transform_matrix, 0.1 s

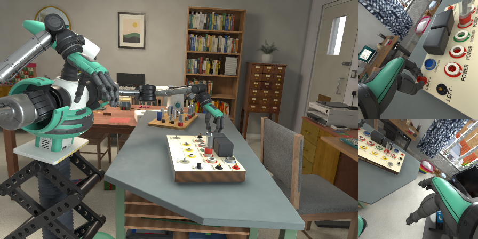R 341 -327 290, 1 0 -100, 100 0 1, 96, tips 15 -12 123, 21 106 124, 4 106 125, -13 107 122, -28 104 102. L 679 200 76, -1 0 -100, -90 44 1, 10, tips 16 -33 123, 23 -58 124, 7 -60 125, -10 -42 57, -22 -41 51. Base. Camera 684 -1038 433, -13 96 -24, 99 15 5
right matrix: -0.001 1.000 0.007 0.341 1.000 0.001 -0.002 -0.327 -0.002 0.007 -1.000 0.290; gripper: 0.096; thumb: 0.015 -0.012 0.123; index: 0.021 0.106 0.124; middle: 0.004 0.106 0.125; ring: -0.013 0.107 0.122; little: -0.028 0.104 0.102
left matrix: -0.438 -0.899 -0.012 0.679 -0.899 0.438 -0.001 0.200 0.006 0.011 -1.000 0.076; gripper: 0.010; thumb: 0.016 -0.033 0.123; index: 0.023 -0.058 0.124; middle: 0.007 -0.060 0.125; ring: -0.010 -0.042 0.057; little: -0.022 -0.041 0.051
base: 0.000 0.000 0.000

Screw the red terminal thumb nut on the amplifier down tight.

right matrix: -0.001 1.000 0.007 0.341 1.000 0.001 -0.002 -0.327 -0.002 0.007 -1.000 0.289
left matrix: -0.782 -0.623 -0.009 0.681 -0.623 0.782 -0.011 0.199 0.014 -0.003 -1.000 0.077; gripper: 0.000; thumb: 0.016 -0.048 0.119; index: 0.022 -0.053 0.122; middle: 0.006 -0.052 0.121; ring: -0.010 -0.042 0.056; little: -0.021 -0.041 0.052
